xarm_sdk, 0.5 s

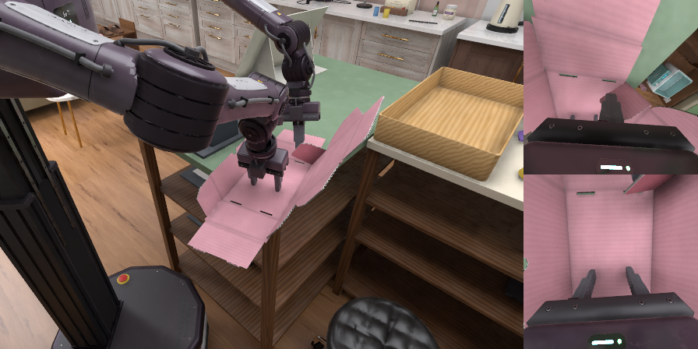R 474 19 17, 11 24 -97, 91 -42 0, 55. L 573 123 56, 4 -40 -92, 94 -30 17, 0. Base. Camera 417 -625 544, 6 79 -61, 100 -6 1
right.set_servo_cartesian([473.7, 18.8, 16.8, 180.0, -15.1, 65.0])
right.set_gripper_position(425)
left.set_servo_cartesian([572.6, 123.2, 55.6, 169.3, 21.1, 68.2])
left.set_gripper_position(0)
base.move(0.0, 0.0, 0.0)

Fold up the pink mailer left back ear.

right.set_servo_cartesian([473.8, 19.0, 9.1, 180.0, -15.0, 65.1])
right.set_gripper_position(428)
left.set_servo_cartesian([550.3, 235.7, 82.9, 187.0, 17.7, 93.4])
left.set_gripper_position(3)
base.move(0.0, 0.1, 0.0)
